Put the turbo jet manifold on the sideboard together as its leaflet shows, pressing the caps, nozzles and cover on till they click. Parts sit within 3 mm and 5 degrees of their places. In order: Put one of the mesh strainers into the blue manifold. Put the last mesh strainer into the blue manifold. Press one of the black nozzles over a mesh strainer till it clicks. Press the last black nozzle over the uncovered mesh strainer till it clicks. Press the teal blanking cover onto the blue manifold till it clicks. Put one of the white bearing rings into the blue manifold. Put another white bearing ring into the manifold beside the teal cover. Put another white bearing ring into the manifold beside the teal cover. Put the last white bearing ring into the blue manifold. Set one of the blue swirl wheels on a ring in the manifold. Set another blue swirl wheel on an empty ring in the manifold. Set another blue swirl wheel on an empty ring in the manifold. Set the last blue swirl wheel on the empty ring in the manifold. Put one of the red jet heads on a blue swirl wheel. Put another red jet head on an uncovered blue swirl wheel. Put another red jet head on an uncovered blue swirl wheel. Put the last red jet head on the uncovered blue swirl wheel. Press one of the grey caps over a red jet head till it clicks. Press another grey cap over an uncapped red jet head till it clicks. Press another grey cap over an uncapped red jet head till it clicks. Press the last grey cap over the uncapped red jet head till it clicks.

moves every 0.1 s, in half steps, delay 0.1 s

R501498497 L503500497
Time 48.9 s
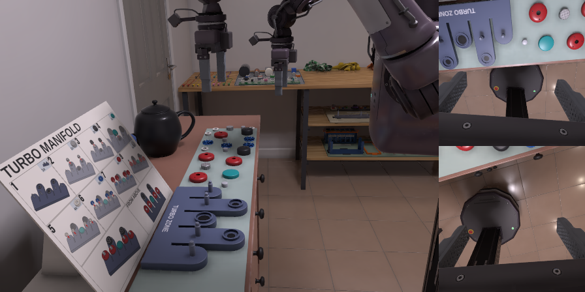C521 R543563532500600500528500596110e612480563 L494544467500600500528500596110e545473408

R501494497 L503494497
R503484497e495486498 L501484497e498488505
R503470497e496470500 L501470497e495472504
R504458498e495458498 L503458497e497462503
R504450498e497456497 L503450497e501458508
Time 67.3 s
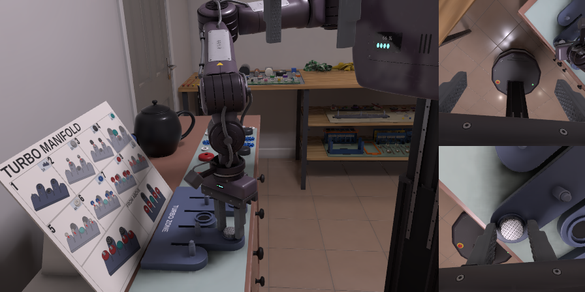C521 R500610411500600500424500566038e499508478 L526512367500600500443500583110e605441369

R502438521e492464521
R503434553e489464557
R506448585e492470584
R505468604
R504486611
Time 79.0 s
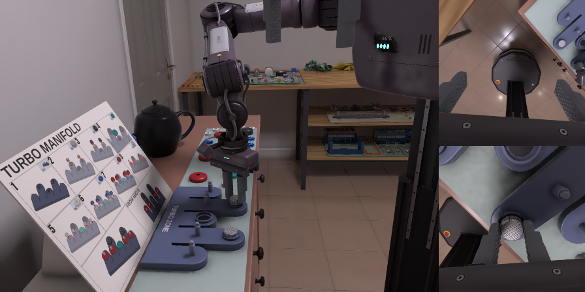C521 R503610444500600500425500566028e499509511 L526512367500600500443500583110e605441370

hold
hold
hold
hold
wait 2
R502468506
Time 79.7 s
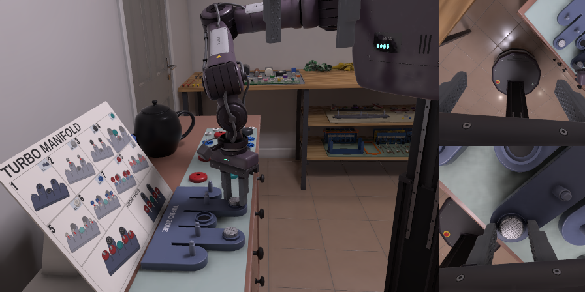C521 R503610444500600500425500566038e499510511 L526512367500600500443500583110e605441370

R505438517501500502503e503468523
R510434550
R514448583500500500509
R513468603
R513484607500500500514
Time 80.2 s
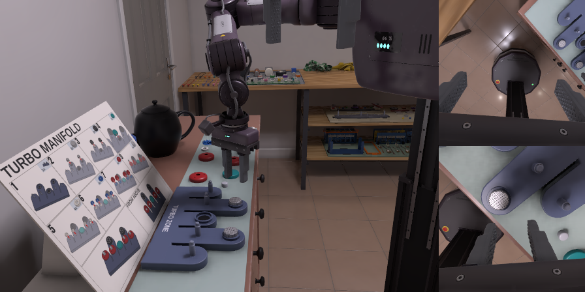C521 R504598454500600500425500566039e503504524 L526512367500600500443500582110e605441369

R514494609
R514498609502500499505
R514500609
R513500607
R515498607
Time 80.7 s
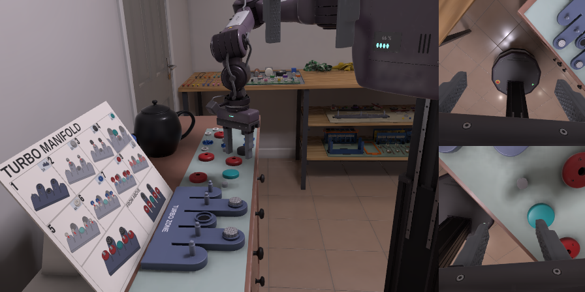C521 R507596485500600500425500566058e526504552 L526512368500600500443500583110e605441369

R516498609
R514500609e606482540
R512500610e597468528 Le493500499
R512504610
R512512606
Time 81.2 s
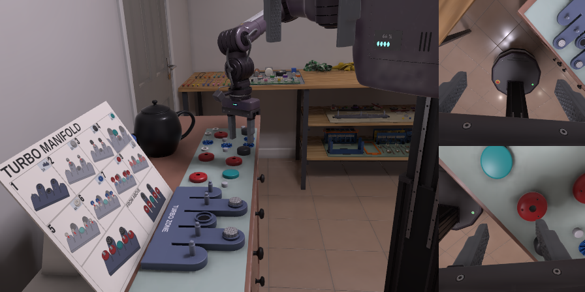C521 R511596518500600500425500566058e561498567 L526512368500600500444500583110e604441369

R510528591
R511544571
R506546541e503502501
R504536514e489510500
R503518501
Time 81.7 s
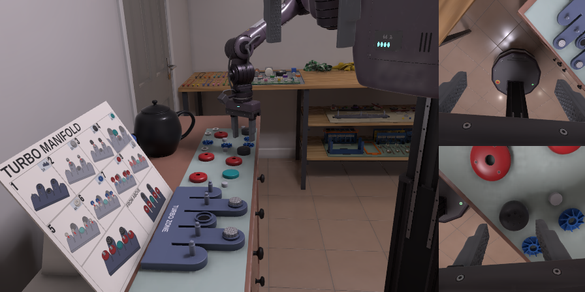C521 R513605537500600500425500566058e568496568 L526512368500600500443500583110e604441369

R502504499
hold
hold
R504518500
R503538501
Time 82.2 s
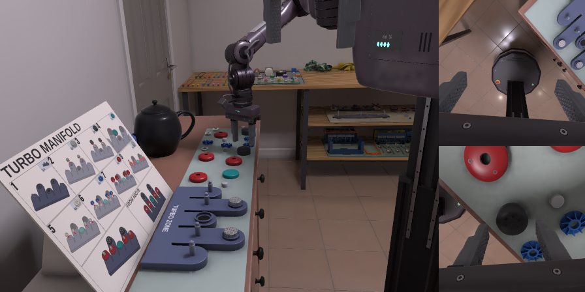C521 R513608537500600500425500566058e567496568 L526512367500600500443500583110e604441369

R500536500
R502524499
R504512498
R504502500
hold
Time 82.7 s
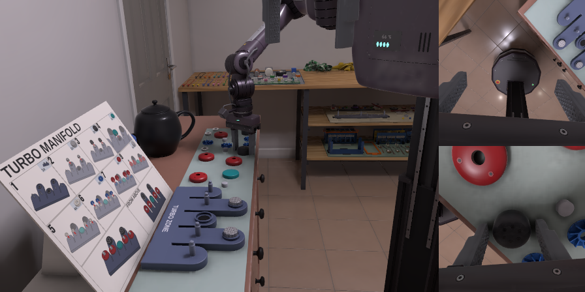C521 R513616538500600500425500566058e562498567 L526512367500600500443500583110e604441369

R502498499500500500460
R502498499500500500460
R502498499500500500460
hold
hold
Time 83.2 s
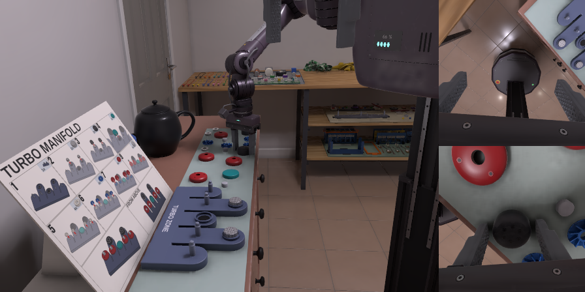C521 R513616538501600500425500566052e561498567 L526512367500600500443500583110e604441369

R504498498499500503460
R504498498499500503490
R504498500500500500490
R502500499500500500490
R502500499500500500500
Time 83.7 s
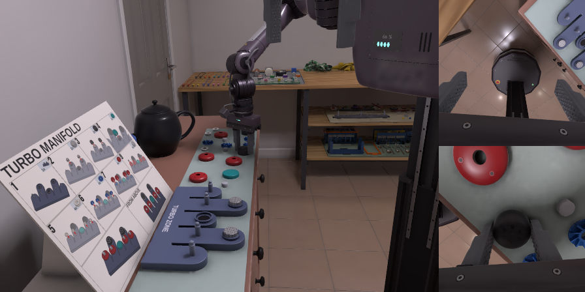C521 R513616538500600500425500566045e562497567 L526512367500600500443500582110e604441369

hold
hold
R502498499
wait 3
R502466499e520500502
R502434495e534492503
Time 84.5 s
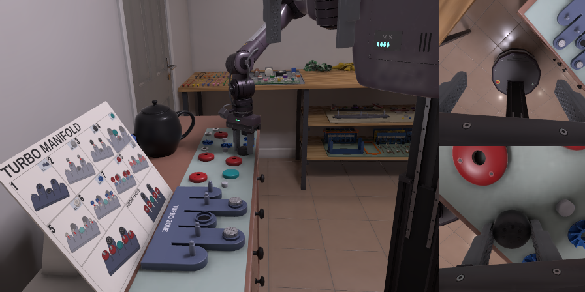C521 R513613537500600500424500566045e564497568 L526512367500600500443500582110e604441369

R502414480e531490502
R502410458e511492500
R496428430e478504499
R491452406e436502492
R490476394e409504486
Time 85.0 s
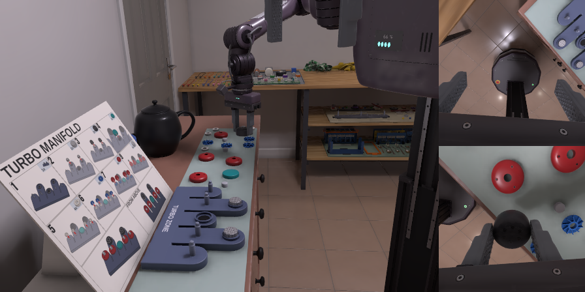C521 R511593523499600500425500566045e563496567 L527512367500600500443500582110e604441369

R491492391
R492496390
R493498392
R495498391
R492498390
